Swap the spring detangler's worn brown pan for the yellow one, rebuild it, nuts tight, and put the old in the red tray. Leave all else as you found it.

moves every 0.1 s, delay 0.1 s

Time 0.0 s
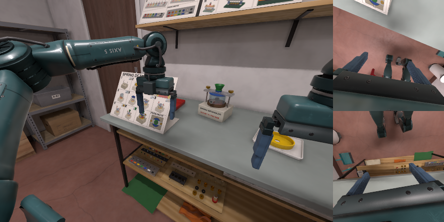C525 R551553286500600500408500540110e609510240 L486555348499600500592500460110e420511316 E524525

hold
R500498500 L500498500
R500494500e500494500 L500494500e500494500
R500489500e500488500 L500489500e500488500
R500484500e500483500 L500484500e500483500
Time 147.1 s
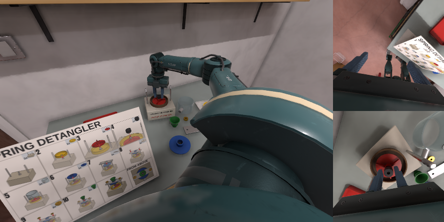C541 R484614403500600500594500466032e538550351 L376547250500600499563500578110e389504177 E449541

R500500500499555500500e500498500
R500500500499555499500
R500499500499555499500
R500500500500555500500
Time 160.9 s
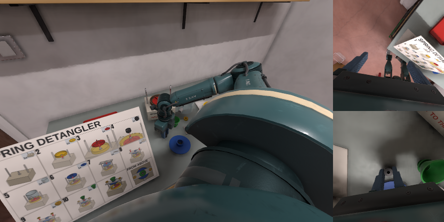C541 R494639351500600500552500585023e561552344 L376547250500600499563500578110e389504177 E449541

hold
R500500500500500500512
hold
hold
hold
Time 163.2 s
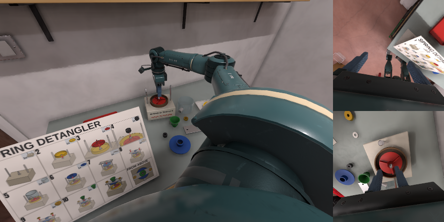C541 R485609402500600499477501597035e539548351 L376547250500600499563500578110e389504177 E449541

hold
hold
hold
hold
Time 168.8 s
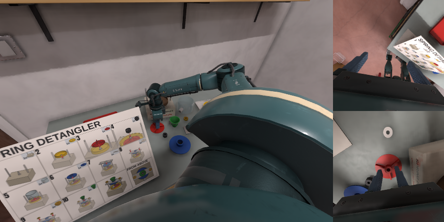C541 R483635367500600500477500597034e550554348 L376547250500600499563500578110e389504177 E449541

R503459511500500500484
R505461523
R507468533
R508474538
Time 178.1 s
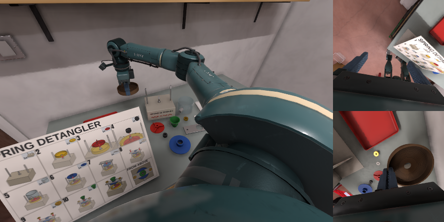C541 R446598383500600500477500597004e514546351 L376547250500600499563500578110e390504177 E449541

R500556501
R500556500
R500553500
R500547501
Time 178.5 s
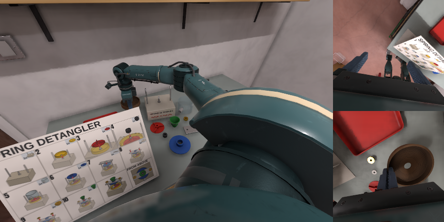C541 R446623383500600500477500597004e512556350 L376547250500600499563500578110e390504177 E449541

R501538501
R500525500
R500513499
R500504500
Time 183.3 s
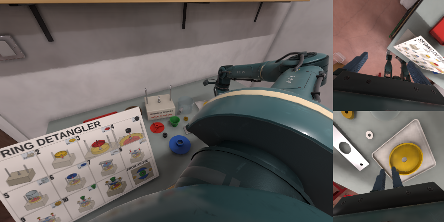C541 R569625393500600500516500599019e585540327 L376547250500600499563500578110e390504177 E449541

hold
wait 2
R501504503
R502510505
R501518503
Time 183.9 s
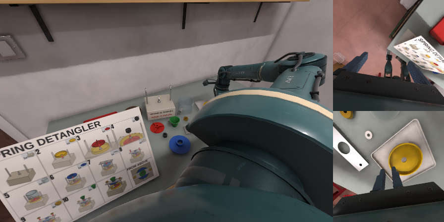C541 R569626394500600500516500599019e584540328 L376547250500600499563500578110e390504177 E449541

R500523501501500500500
R499522500
R500518500
R500513500
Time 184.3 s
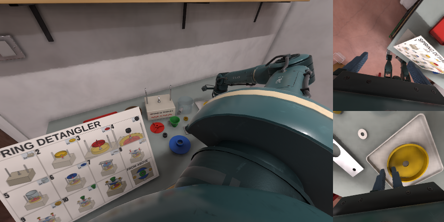C541 R569635395500600500516500599019e581542331 L376547250500600499563500578110e390504177 E449541

R500509500
R500505500
hold
R500500500
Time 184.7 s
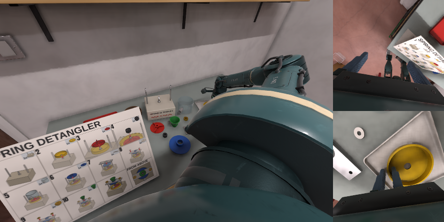C541 R569639395500600500516500599019e579543333 L376547250500600499563500578110e390504177 E449541

R500499500500500500482
hold
R500500500
hold
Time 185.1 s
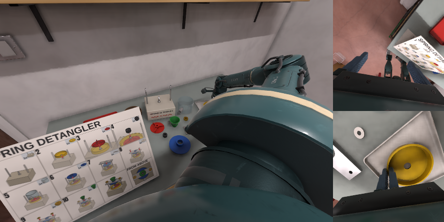C541 R569639395500600500516500599004e580543332 L376547250500600499563500578110e390504177 E449541

hold
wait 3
R500487500
R498473500
R492460499
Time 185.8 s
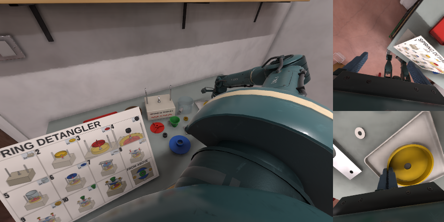C541 R569637394500600500516500599003e580542332 L376547249500600499563500578110e390504177 E449541

R484455498499499500500
R475457498499496500500e507499493
R466462498500494500500
R461465498500494500500
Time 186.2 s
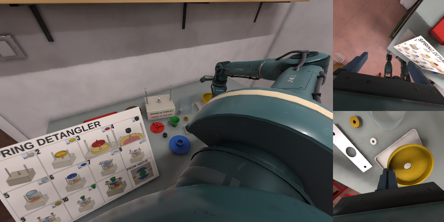C541 R562619394500600500513500599003e585539327 L376547250500600499563500578110e390504177 E449541

R460467498500494500500
R459468498500494500500
R459468497500494500500
R459468497499494500500
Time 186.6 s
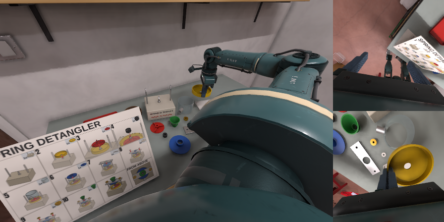C541 R544604393500600501504499600003e583540329 L376547250500600499563500578110e390504177 E449541

R459468498499494500500
R458469498500493500500
R457471497500493500500
R454476497500493500500
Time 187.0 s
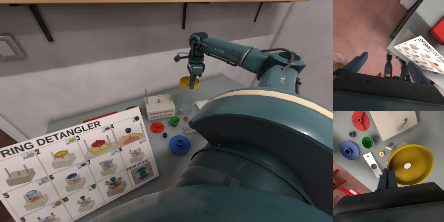C541 R526590392500600500494500600003e575542336 L376547250500600499563501578110e390504177 E449541

R451483498500494500500
R449490498500494500500
R448496497500493501500e465501517
R452504498501493501500e467501514
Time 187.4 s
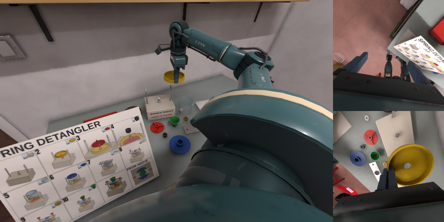C541 R505582391501600500485501599003e561544345 L376547250500600499563501578110e390504177 E449541

R459513498501494500500e472503510
R476526499
R492537500
R500543500
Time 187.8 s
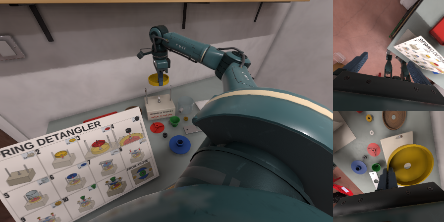C541 R488588390501600500477500597003e549546349 L376547250500600499563500578110e390504177 E449541

R501541501
R500536500
R500528500
R500515500
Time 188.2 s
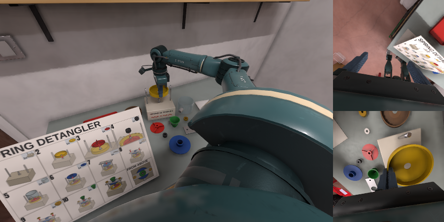C541 R488605390500600500477500597003e550550349 L376547250500600499563500578110e390504177 E449541

hold
hold
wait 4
R500501500
R500503500
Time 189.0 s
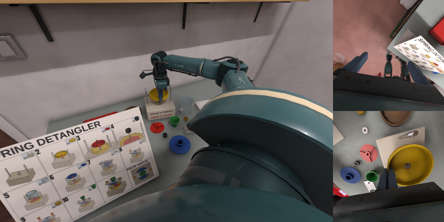C541 R488609390500600500477500597003e550551349 L376547250500600499563500578110e390504177 E449541

R500505500
R499506500
R500506500
R500506500
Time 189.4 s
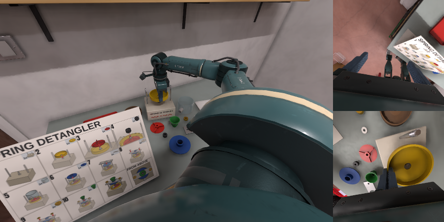C541 R488611390500600500477500597003e550552349 L376547250500600499563500578110e390504177 E449541

R500505500
R500505500
R500505500
R500506500
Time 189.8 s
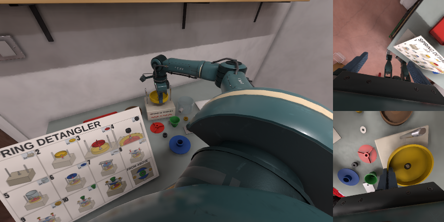C541 R488614390500600500477500597003e550552349 L376547250500600499563500578110e390504177 E449541

R500506500
R500505500
R499505500
R499505500
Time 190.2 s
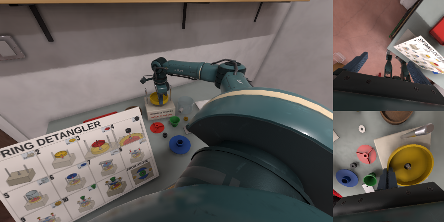C541 R488616390500600500477500597003e549553349 L376547250500600499563500578110e390504177 E449541

R500505500
R500506500
R500506500
R500505500
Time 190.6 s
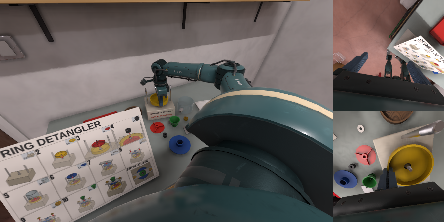C541 R488619390500600500476500597003e549554349 L376547250500600499563500578110e390504177 E449541

R500505500
R500505500
R500504500
hold
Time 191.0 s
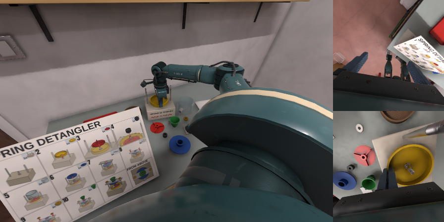C541 R488621390500600500476500597003e549554349 L376547250500600499563500578110e390504177 E449541

hold
R501501500500500500515
hold
R500501500
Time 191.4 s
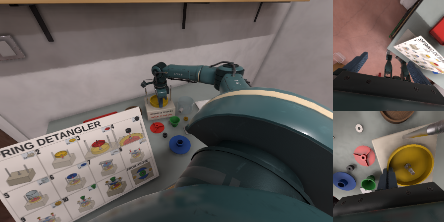C541 R488621390500600500476500597007e549555349 L376547250500600499563500578110e390504177 E449541

hold
hold
hold
R500489500
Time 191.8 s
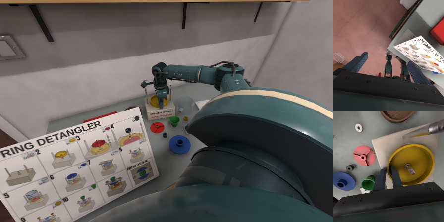C541 R488622390500600500476500597018e549555349 L376547250500600499563500578110e390504177 E449541

R500476500
R500464498
R499462493499500500516
R496482479
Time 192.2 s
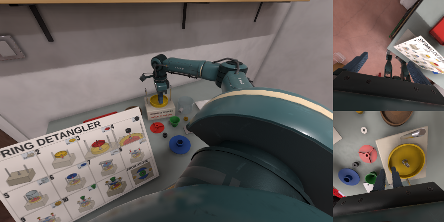C541 R487610390500600500477499597018e550552349 L376547250500600499563500578110e390504177 E449541

R493507465500500499500
R492522460
R492526462
R494529470
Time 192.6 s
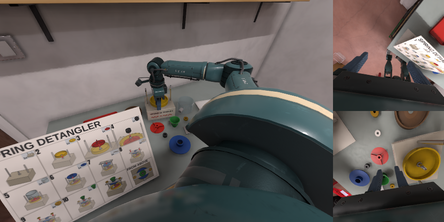C541 R484613375500600500477500597034e553552348 L376547250500600499563500578110e390504177 E449541

R495531479
R497530488
R499524495e496503501
R500513499
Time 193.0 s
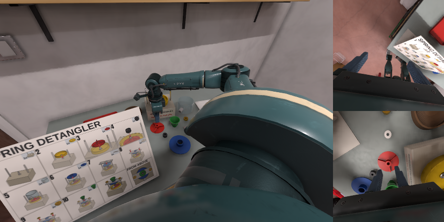C541 R483626367500600500477500597034e553555347 L376547250500600499563500578110e390504177 E449541

hold
hold
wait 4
R500509501
R500518501
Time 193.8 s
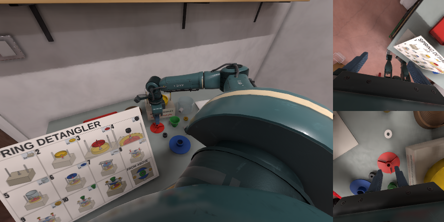C541 R483628367500600500477500597034e553555347 L376547250500600499563500578110e390504177 E449541

R500521500
R500519500
R500514500
R500509500
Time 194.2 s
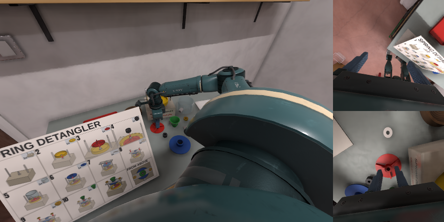C541 R483636367500600500476500597034e551557347 L376547250500600499563500578110e390504177 E449541

R500505500
hold
R500501500500500500481
hold
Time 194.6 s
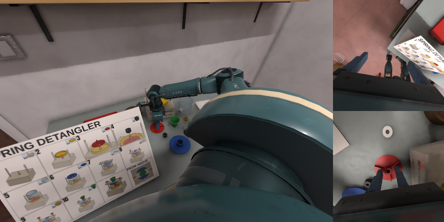C541 R483638367500600500476500597034e551558348 L376547250500600499563500578110e390504177 E449541

hold
hold
hold
R500501500500500500493
R500501500500500500504
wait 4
R501488500
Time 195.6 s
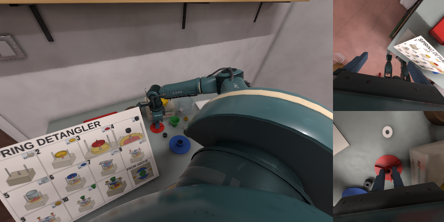C541 R483638367500600500476500597021e551558348 L376547250500600499563500578110e390504177 E449541

R501475500
R500461500
R500453501
R500452510
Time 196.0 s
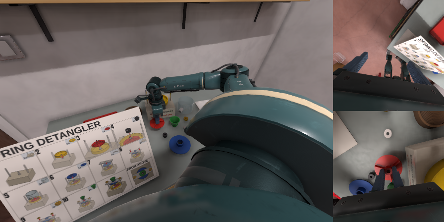C541 R483626367500600500477500597021e553555347 L376547250500600499563500578110e390504177 E449541

R501456519
R502463530
R502470539
R501476544
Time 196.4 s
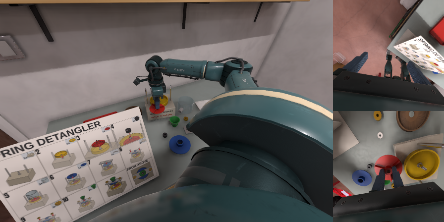C541 R483608377500600500477500597021e553551348 L376547250500600499563500578110e390504177 E449541

R502481546
R502492546
R502503543
R501514530
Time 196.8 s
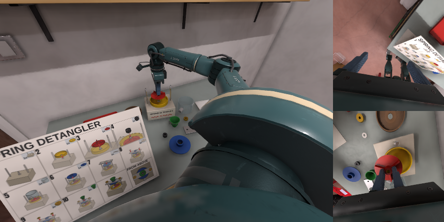C541 R484602397500600499477501597021e544550350 L376547250500600499563500578110e390504177 E449541

R500520515
R500514505
R500505501
hold
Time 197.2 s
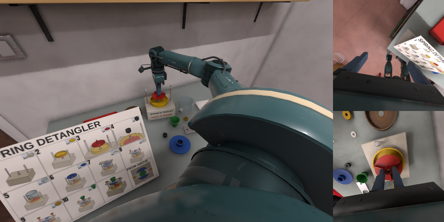C541 R484608403500600500477500597021e538552351 L376547250500600499563500578110e390504177 E449541

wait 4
R501501500
R501503500
R500504500
R500505500
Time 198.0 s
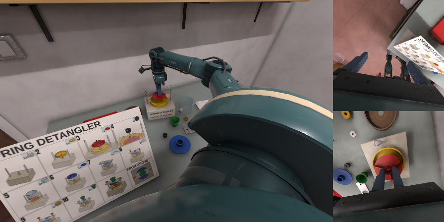C541 R485609403500600500477500597021e538553351 L376547250500600499563500578110e390504177 E449541

R500505500
R500505500
R500505500
R500505500
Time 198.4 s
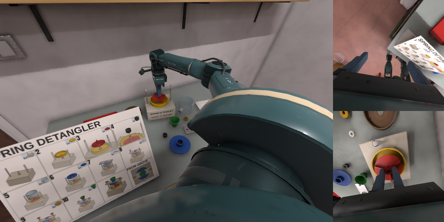C541 R485611403500600500477500597021e538553351 L376547250500600499563500578110e390504177 E449541

R500505500
R500505500
R500505500
R500505500
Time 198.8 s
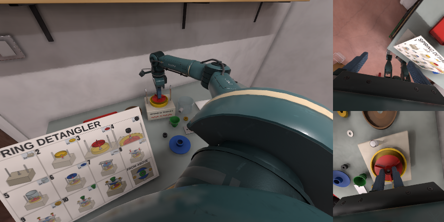C541 R485613403500600500477500597021e538554351 L376547250500600499563500578110e390504177 E449541

R500506500
R500506500
R500505500
R500504500
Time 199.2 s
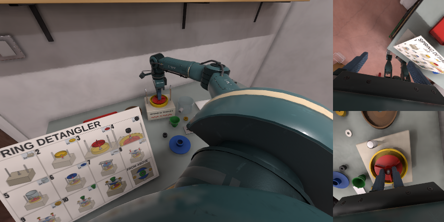C541 R485616403500600500477500597021e538555351 L376547250500600499563500578110e390504177 E449541

R500505500
R500505500
R500504500
Re499497501
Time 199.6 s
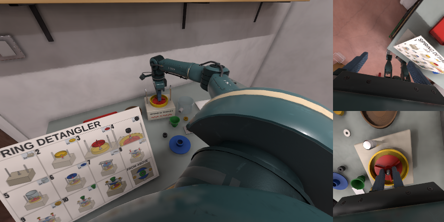C541 R485618403500600500477500597021e538556351 L376547250500600499563500578110e390504177 E449541

hold
hold
hold
R500500500500500500513
R500499500
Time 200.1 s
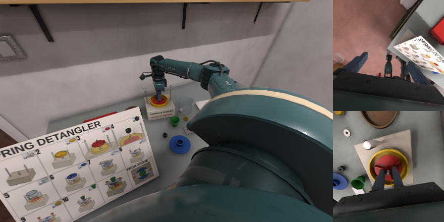C541 R485618404500600500477500597021e537555351 L376547250500600499563500578110e390504177 E449541

hold
hold
hold
hold
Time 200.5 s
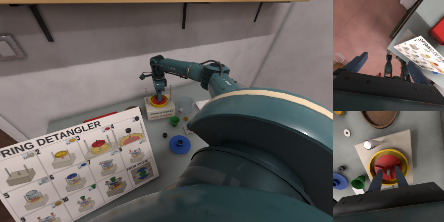C541 R485618403500600500477500597034e538555351 L376547250500600499563500578110e390504177 E449541

R500488500
R501475499
R502467491
R504468481499503500500
